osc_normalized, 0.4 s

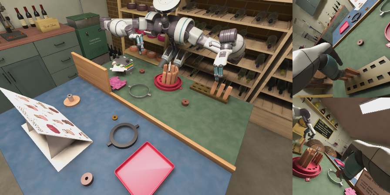R 654 107 194, 38 60 -70, 39 59 71, 24, tips 21 27 153, 22 89 154, 8 54 93. L 579 682 154, 4 28 -96, -99 -11 -7, 9, tips 21 -38 153, 23 -79 155, 9 -54 93. Base. Camera 1450 778 660, -58 -45 -67, -62 79 1

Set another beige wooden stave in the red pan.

[0.000, 0.000, 0.000, 0.000, 0.000, 0.000, 0.61, 0.000, 0.000, 0.000, 0.000, 0.000, 0.000, 0.000, 0.000, 0.000, -0.003, -0.006, -0.170, 0.000, 0.000, 0.000, 0.94, 0.001, -0.030, 0.000, -0.003, 0.028, 0.001, 0.000, 0.000, 0.000, 0.000, 0.000, 0.000]
